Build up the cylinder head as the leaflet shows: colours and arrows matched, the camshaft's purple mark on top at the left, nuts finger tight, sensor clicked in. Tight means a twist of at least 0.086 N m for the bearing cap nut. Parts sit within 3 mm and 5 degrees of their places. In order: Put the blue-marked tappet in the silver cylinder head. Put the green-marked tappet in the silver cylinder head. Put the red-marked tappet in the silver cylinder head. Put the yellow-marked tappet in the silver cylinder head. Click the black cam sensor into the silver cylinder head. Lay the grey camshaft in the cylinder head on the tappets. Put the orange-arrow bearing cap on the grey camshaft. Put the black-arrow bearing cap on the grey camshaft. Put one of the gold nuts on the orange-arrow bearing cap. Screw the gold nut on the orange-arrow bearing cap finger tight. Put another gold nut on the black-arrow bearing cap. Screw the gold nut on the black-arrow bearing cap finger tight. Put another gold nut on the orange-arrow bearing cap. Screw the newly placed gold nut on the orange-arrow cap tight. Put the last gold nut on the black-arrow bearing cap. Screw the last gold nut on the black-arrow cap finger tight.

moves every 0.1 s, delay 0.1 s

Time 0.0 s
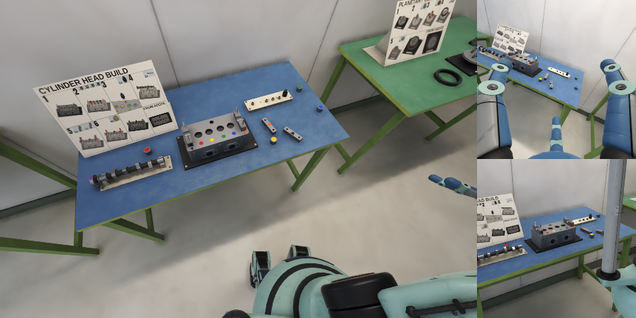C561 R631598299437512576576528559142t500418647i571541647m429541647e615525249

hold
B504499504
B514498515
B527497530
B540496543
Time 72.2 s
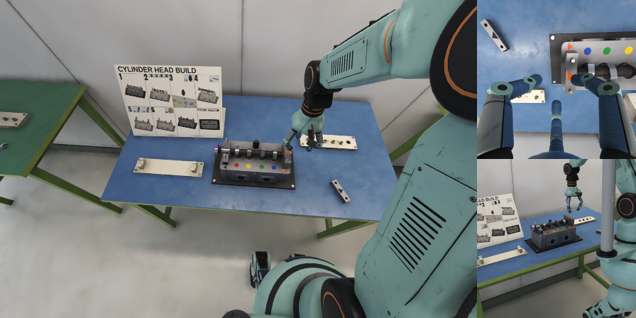C560 R559636338503600495428505569054t500465646i530517646m470517647e558515278

R538515477502539498500
R537518477502539498500
R536519478502539498500
R535520479501539498500
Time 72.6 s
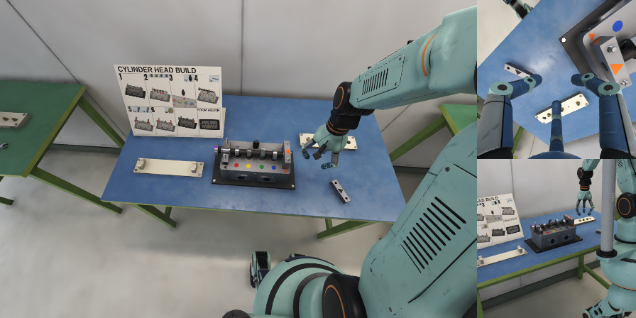C561 R576644329502600497480504598054t500465646i530518646m470518647e564515276

R536521478501539499500
R535522479502539499500
R534523479502539499500
R534524479501539499500
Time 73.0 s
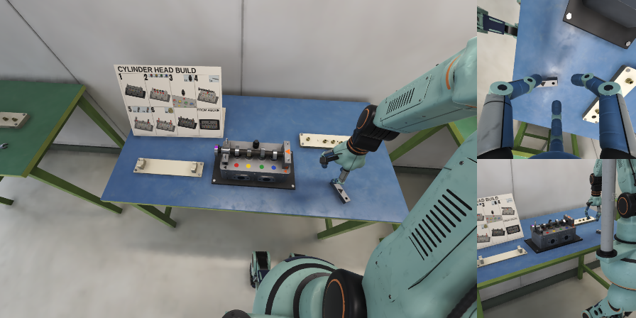C560 R591653319500600498539502592054t500465646i530518646m470518647e572518279

R534525480501538499500
R533526480501539499500
R529525482501538499500
R524523485501535499500
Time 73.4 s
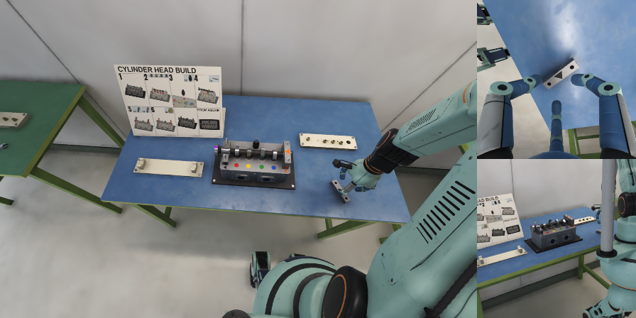C561 R606665311500600500584500555054t500465646i530518646m470518647e583523283

R514514491500522500500
R504504497500508500500
hold
R499500500
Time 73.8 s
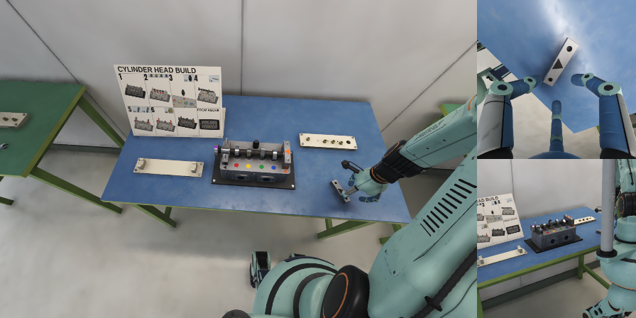C561 R609668309500600500593500536054t500465646i530518646m470518647e587526284

Ri493496500m508495500
Ri494496501m507496501
Ri493496501m507496500
Ri492496500m507496499
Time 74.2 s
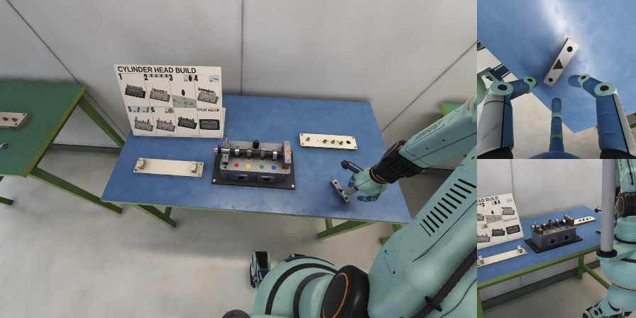C561 R609668309500600500593500537045t500465646i525514647m476514647e587526284

Ri493496499
hold
Rm502499500
hold
hold
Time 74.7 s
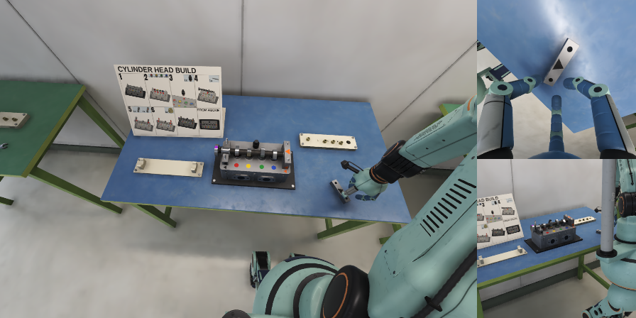C561 R609668309500600500593500537035t500465646i518510646m482511646e587526284

hold
R501512499
R502523499
R502525499
R501519500
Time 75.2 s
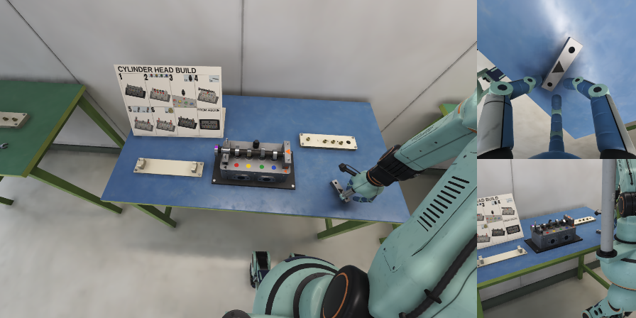C561 R610675308500600500593500537035t500465646i518510646m482511646e590529287

R500511500
hold
hold
hold
Rt500505500i496498500m504497500
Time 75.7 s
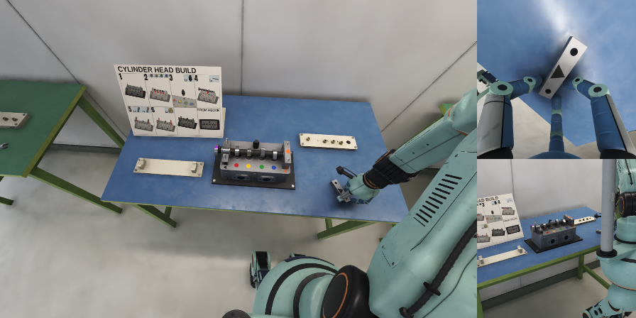C561 R610679309500600500593500537035t500465646i518510646m482511646e592533290

hold
Rt500505500i496498500m504497500
Rt500505500i496498500m504498500
Rt500505500i496498500m504498500
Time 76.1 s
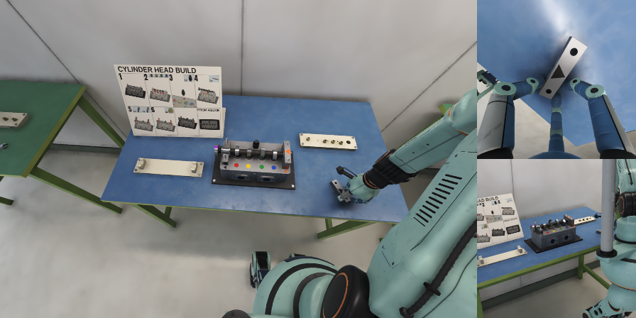C561 R610679309500600500593500537024t500471647i514508647m486508647e592533290

Rt500499500i496497500m505497500
Ri496497500m505497500
R500500500500501500500i500499500m506496500
Rm506496499
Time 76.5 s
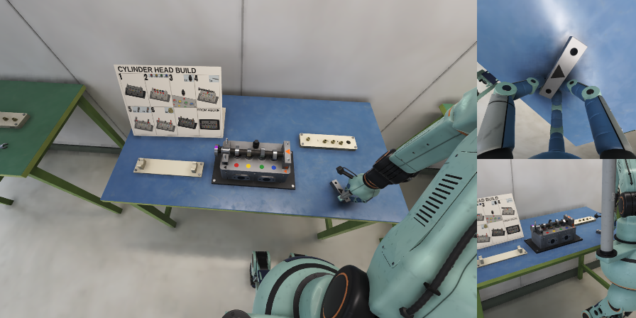C561 R610678309500600500593500536020t500469647i510506647m491506648e592533290

Rt500501499i498499499m502498498
Rt500510497i488493493m511493492
Rt500518493i479488486m519488485
Rt500523491i476486481m523485481
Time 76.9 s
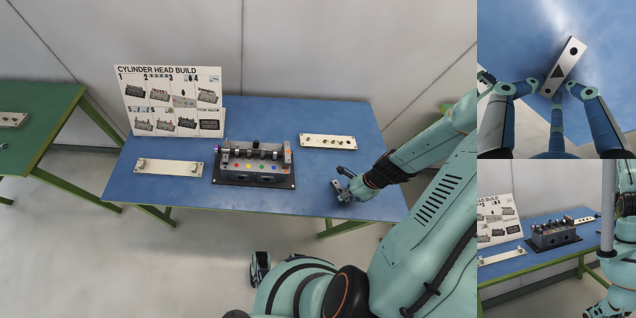C561 R610679308500600500593500536014t500471646i507504645m495504646e592533290

hold
R498492499500496500500m523486481
R495478497500490500500i481487484m521486482
R485467497500483500500
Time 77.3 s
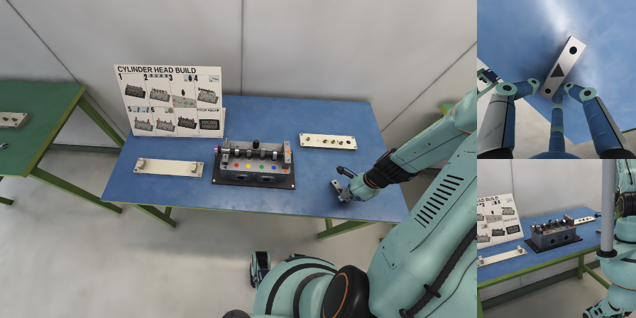C561 R609674308500600500590500543010t500472646i504504643m497504645e589530287

R472463499499477499500
R461464501499472499500
R455468504498471500500
R454473507498472500500
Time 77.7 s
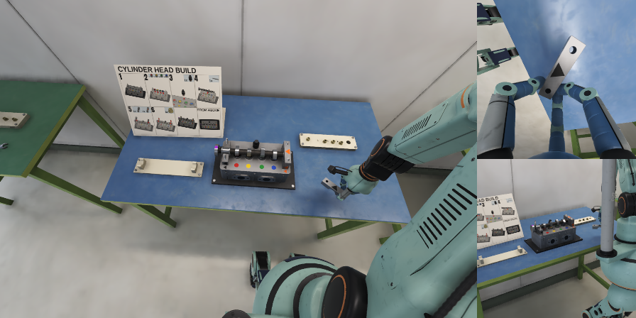C561 R593659308502600499567499574010t500472646i504504643m497504645e575517278

R452475509498471501500
R451477511498471501500
R450478513499471501500
R449479514499471501500
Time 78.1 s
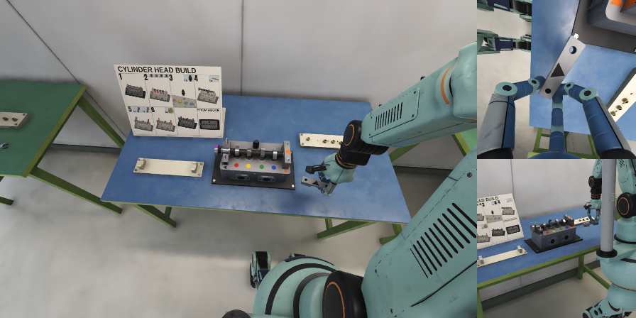C561 R572648313503600498529501596010t500472646i504504643m497504645e562512270

R449481515498471501500
R449483516498471502500
R450484517498472502500
R448484519498471502500
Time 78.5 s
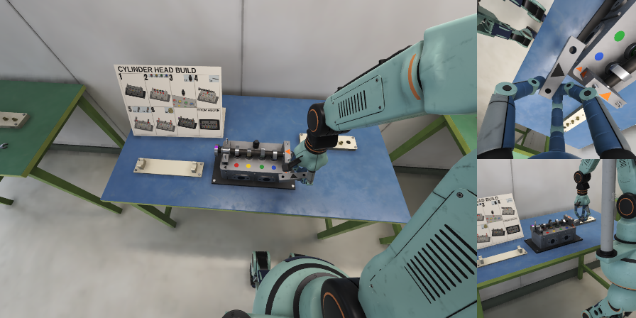C561 R550640319504600497486504599010t500472646i504504643m497504645e555510267

R448486520497471502500
R449487521497471502500
R449488522498471502500
R449489523498471502500
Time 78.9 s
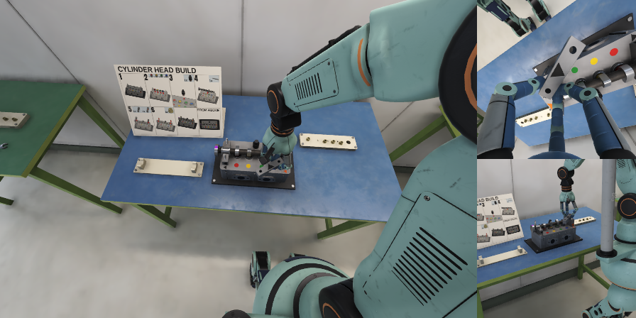C561 R528634328505600495445507583010t500472646i504504643m497504645e547513272

R450491524497472502500
R451492525497472502500
R452494526498471502500
R453497527498472502500
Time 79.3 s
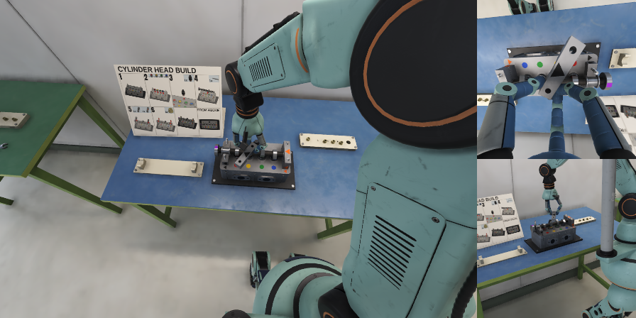C561 R506631338506600494415509552010t500472646i504504643m497504645e537519280

R454502530498472502500
R462509528498473502500
R476516522498476502500
R488516514498482502500
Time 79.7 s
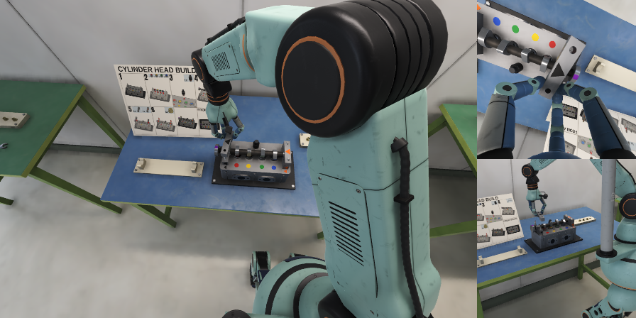C561 R490634350507599492401508514010t500472646i504504643m497504645e527531290

R497508506
hold
R501500500501500500500
R500500500
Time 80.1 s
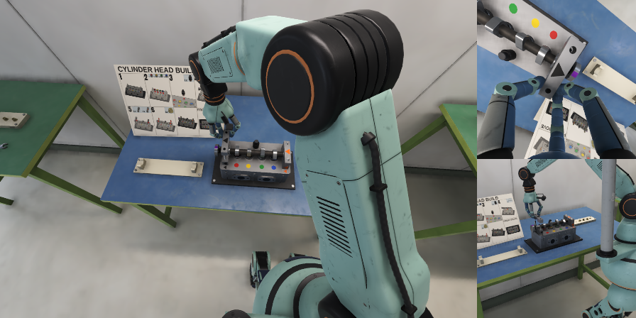C561 R489636351507599492400507507010t500472646i504504643m497504645e526533292

hold
R500503500499501501500
R499509501497501502500
R499511502496501501500
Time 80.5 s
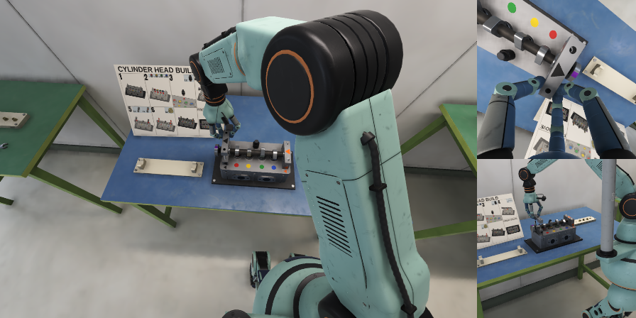C560 R489637352506599492400506507010t500471646i504504643m497504645e526533293

R500509501
R500509500
R500511500
R500514500
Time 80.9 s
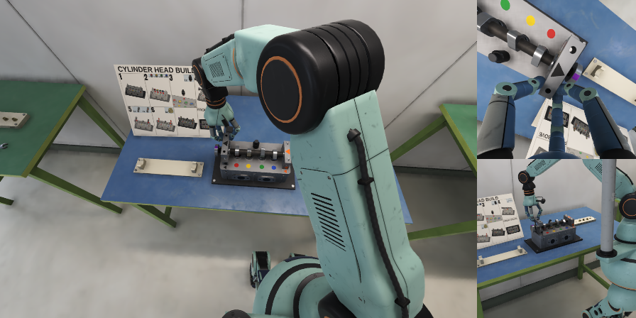C561 R489642352505599489400506507010t500472646i504504643m497504645e525536295

R500515500
R500512500
R501508500
R501505500
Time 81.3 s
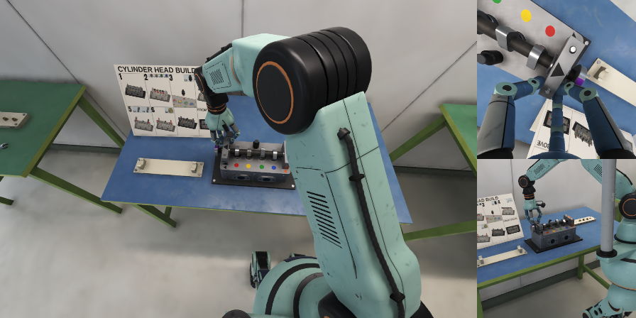C561 R489648352505599489400506508010t500472646i504504643m497504645e524539297

R500502500
hold
hold
R500501500t500489500i503500503m496500502
Rt500487500i503499503m497500502
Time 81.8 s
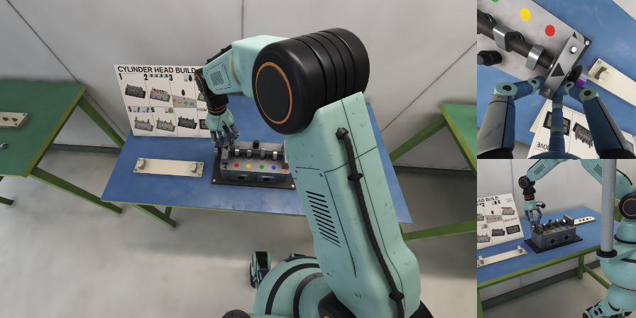C561 R489648352505599489400506508010t500471646i504504643m497504645e524539297

Rt500487500
Rt500494500i504500503
Rt500502500i505500503
Rt500505500i505500503
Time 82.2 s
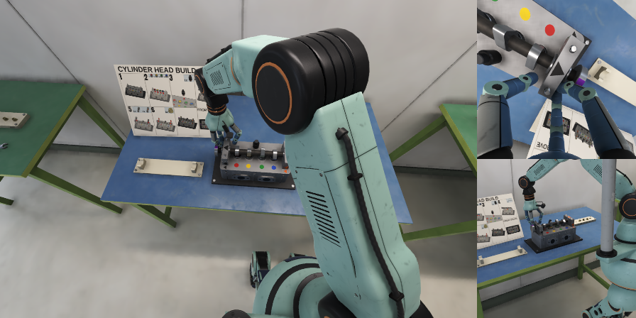C561 R489648352505599489400506508023t500458646i506504647m493505647e524539297

Rt500505500i505499502
Ri504499500
Rm501499499
Ri503500499m501498498
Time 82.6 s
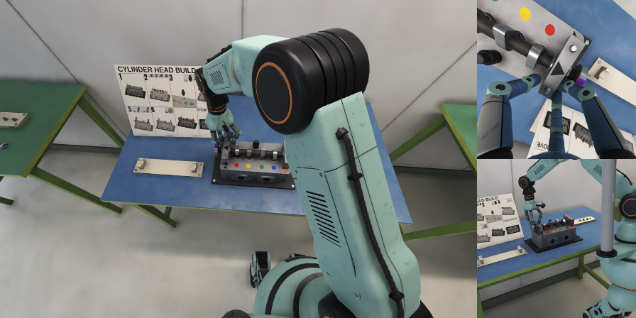C561 R489648352505599489400506508019t500464646i507504646m493504646e524539297

Ri503500498
Ri502500499m501498498
R500500499
R499497499i501500502m501498499
R499493499
R499486500i499500501m500500501
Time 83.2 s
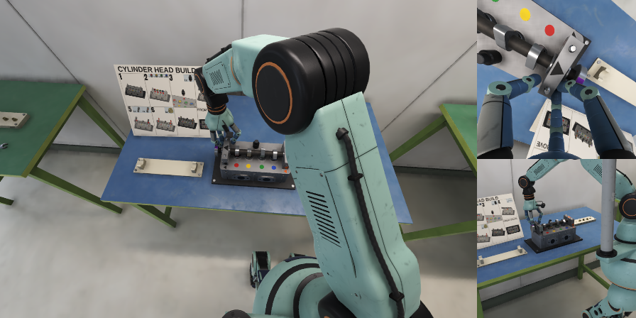C561 R489647352505599489400506508020t500464646i509504646m493504646e524539297

R500480500m500501502
R500486500
Rt500499500
Rt500498500m501500499
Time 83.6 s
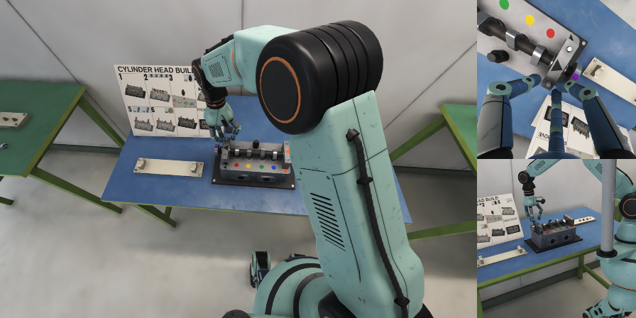C560 R488641352505599489400506508020t500464646i508504647m493504648e525536295

hold
R502499501500499500500t500506500i510506500m490506499
R513498503500494501500t500511501
R525497506501489502500t500511500i508505500
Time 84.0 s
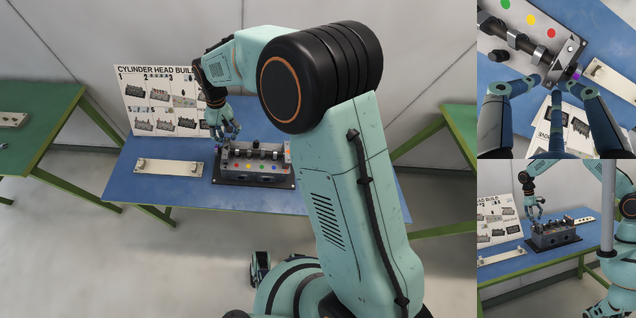C561 R491641353505599489400506503026t500468647i514508647m487508646e526536295

R537497509501487503500t500512500
R545499511501486502500t500503498i495497497m505497497
R548502511501486502500t500504500i501500500m499500500
R548503511501486502500t500504499i495497498m505497498
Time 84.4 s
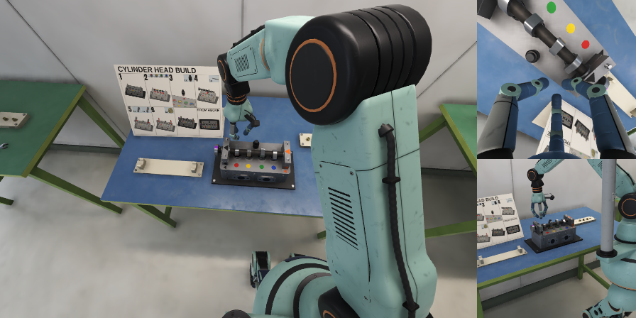C561 R506641357504600492401502485022t500477646i515508645m486508645e533533295

R548503511501486501500t500511497i489494495m510494495
R548504511501487501500t500501500i502502501m497502501
R549506512501486501500t500498502
R548506512501486501500
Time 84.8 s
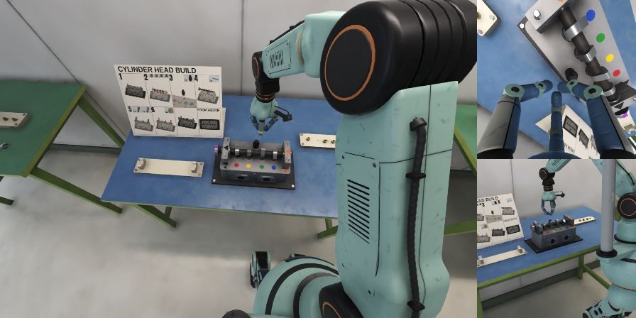C561 R530643362503600494407500463018t500481646i513508645m486508645e545531297

R549507512501486501500i504502501
R549508512501486501500
R547509511501486501500
R547510511501486501500
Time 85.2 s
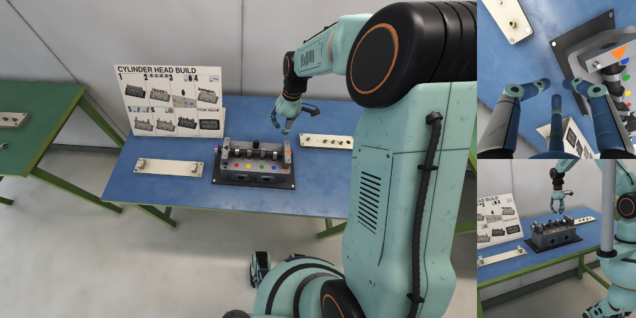C561 R551646368502600495417499444024t500480647i517510646m483510646e555534300

R547511511502487501500
R547513511502487501500
R546517511502486501500
R543520510502486501500
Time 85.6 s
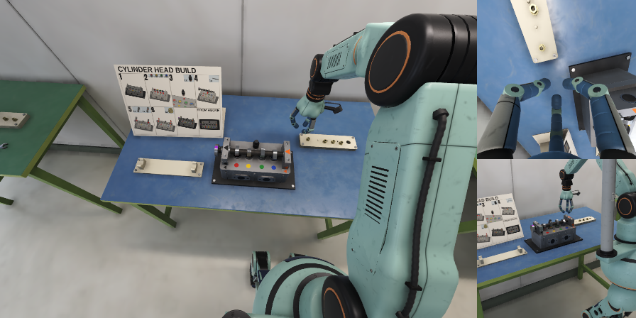C560 R572652373500600498431499428024t500480647i517510646m483510646e565539304

R533524508502486500500
R522525505502487500500
R511516502501492500500
hold
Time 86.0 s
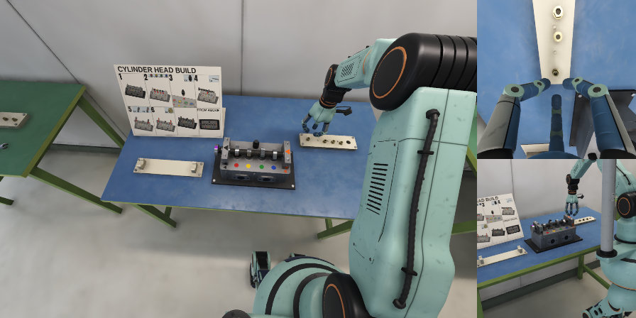C561 R582661375500600500444499417024t500480647i517510646m483510646e570545307

R500500500
hold
R500502500
R499510500500501500500
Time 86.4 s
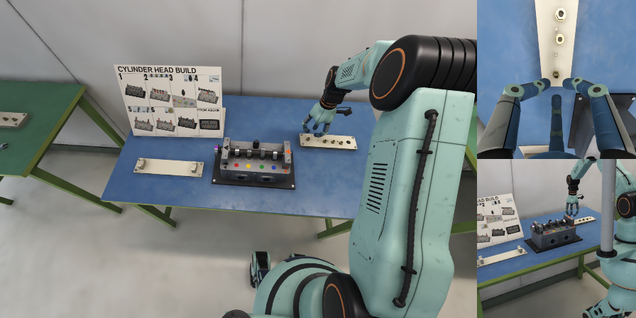C561 R583661375500600500445500417024t500480647i517510646m483510646e570546308

R499519500500502500500
R499523501
R499524501500502500500
R499520501
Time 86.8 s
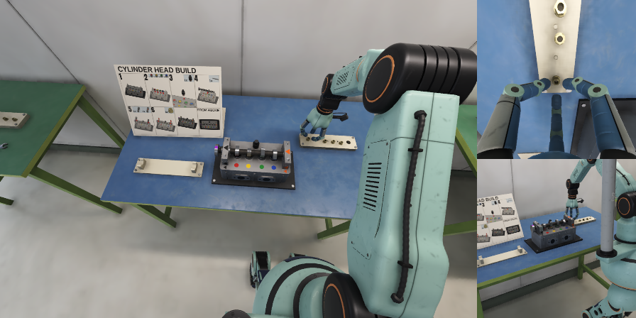C561 R582670375500600500443500418024t500480647i517510646m483510646e571550310

R499515500
R500508499
hold
R500501500
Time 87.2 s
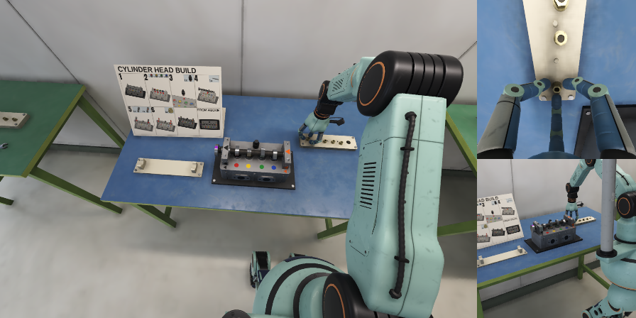C560 R582675376500600500442500418024t500481647i517510646m483510646e571554313

hold
Rt500505500i496498500m503498501
hold
Rt500505500i496498500m504498500
Rt500505500i496497500m505497500
Rt500505500i496497500m505497500
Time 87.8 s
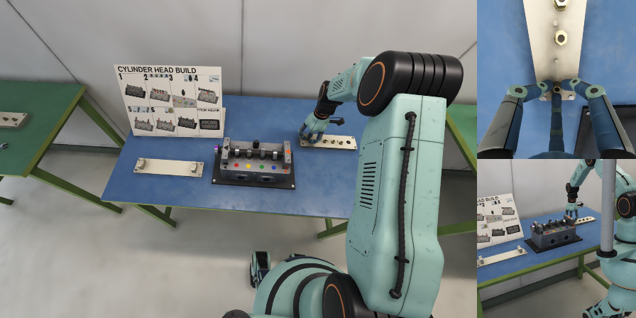C561 R582675376500600500442500418015t500486647i514508647m486508647e571554313

Rt500505500i496497500m505497500
Rt500501499i499499499m501499499
Rt500504498i494497497m505497497
Rt500508495i490494494m509495494
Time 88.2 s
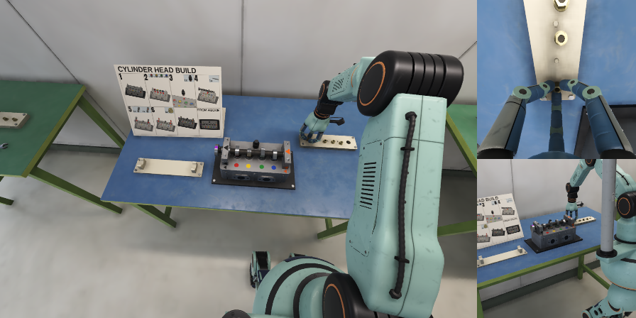C560 R582675376500600500442500418010t500488647i512507648m488507647e571554313

Rt500510495i488493493m512494493
R499498499m511494494
R498486497500498500500
R495472494500496500500
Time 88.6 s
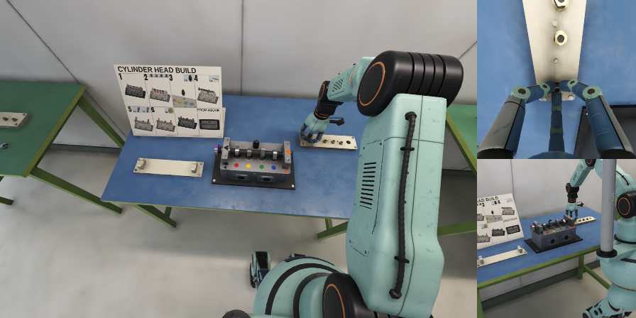C561 R582674375500600500442500418008t500489646i511506646m490506646e571552311

R487463485500493500500
R479462475500491500500
R475463469500490500500
R473465467499490500500
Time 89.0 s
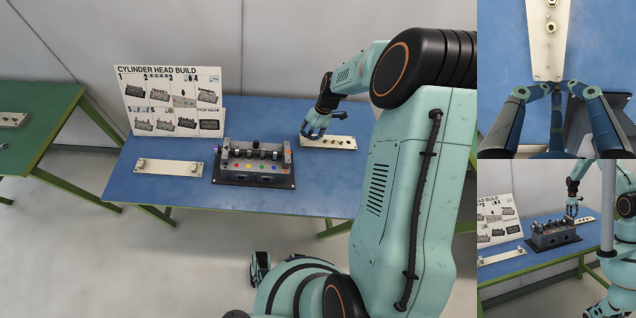C561 R575658367500600501452501412008t500489646i511507646m489506646e566536301

R472467466499489500500
R472468465499489500500
R471469464499490501500
R470471464499490501500
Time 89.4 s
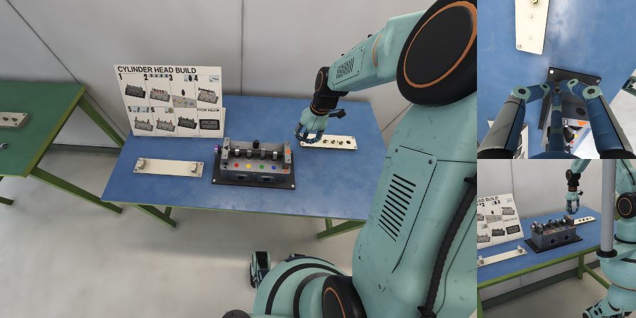C561 R563644352501600501466501406008t500489646i511507646m489506646e559521286

R470474463499490500500
R470478464499490500500
R475491470499491501500
R482503478499492501500
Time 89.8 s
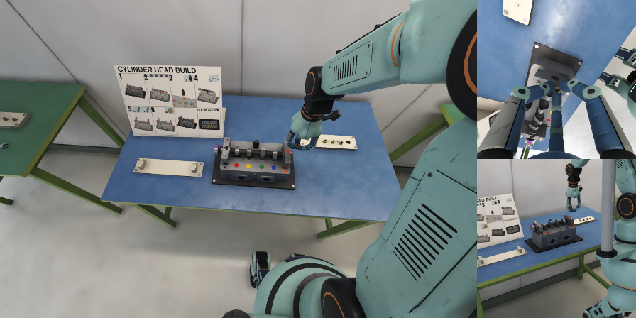C560 R551634337500600501481501402008t500489646i511507646m489506646e555512272

R491505489
R497502497499499500500
hold
hold
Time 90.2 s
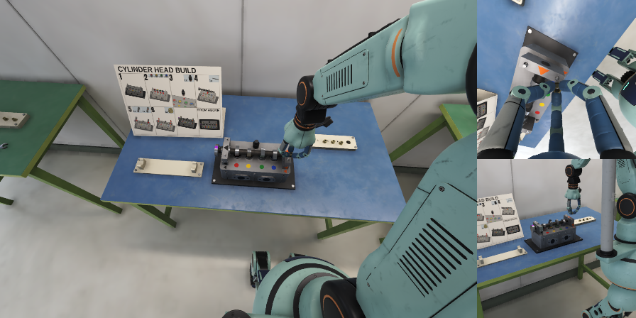C561 R547636332500600500486500401008t500489646i511507646m489506646e554512271

R500508500
R499515499
R499515500
R500511500
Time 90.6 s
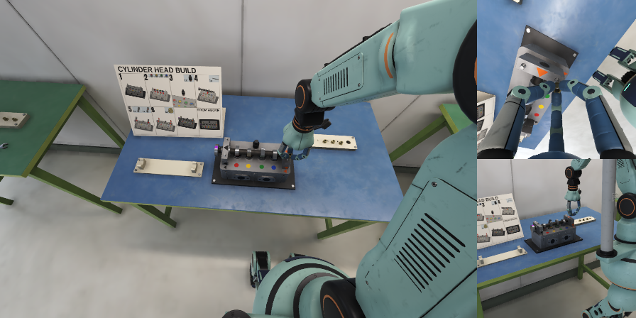C561 R547639332500600500486500401008t500489646i511507646m489506646e554513273

R500508500
R500506500
R500503500500505500500
R500501500500514500500
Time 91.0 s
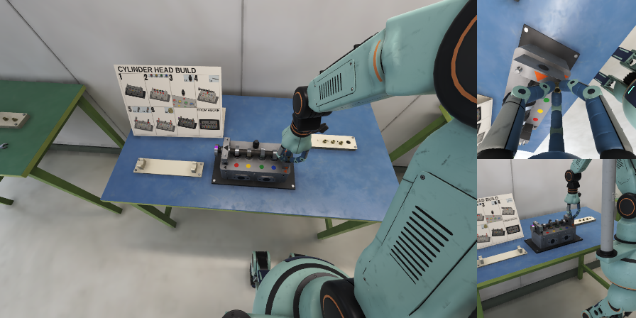C560 R547643332500600500485500401008t500489646i511507646m490506646e554514276

R500501500500531500500
R500501500500548500500
R500501500500555499500
R500501500500557499500
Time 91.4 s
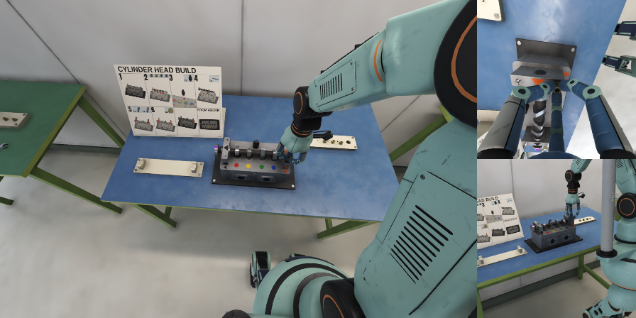C561 R547643332500600500445500416008t500489646i511506646m490506646e554514276

R500501500500557499500
R500501499500558499500
R500501499500558500500
R500501499501558500500
